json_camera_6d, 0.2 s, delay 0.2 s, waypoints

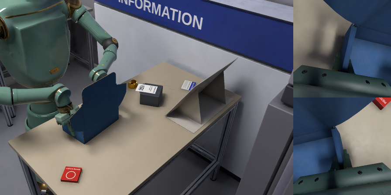R -343 168 1331, 21 89 41, -60 45 -67, 9. L -204 76 1498, 20 89 41, -60 44 -66, 9. Base. Camera 961, 3 -81 -58
{"right": {"position": [-0.343, 0.168, 1.331], "rotation": [0.774, 0.108, -0.624, -0.598, 0.447, -0.665], "gripper": 0.009}, "left": {"position": [-0.204, 0.076, 1.498], "rotation": [0.771, 0.114, -0.627, -0.605, 0.441, -0.664], "gripper": 0.009}, "base": [0.000, 0.000, 0.000]}

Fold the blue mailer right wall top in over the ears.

{"right": {"position": [-0.345, 0.188, 1.342], "rotation": [0.781, 0.106, -0.616, -0.590, 0.451, -0.670], "gripper": 0.008}, "left": {"position": [-0.205, 0.083, 1.505], "rotation": [0.772, 0.103, -0.628, -0.605, 0.426, -0.673], "gripper": 0.008}, "base": [0.000, 0.000, 0.000]}
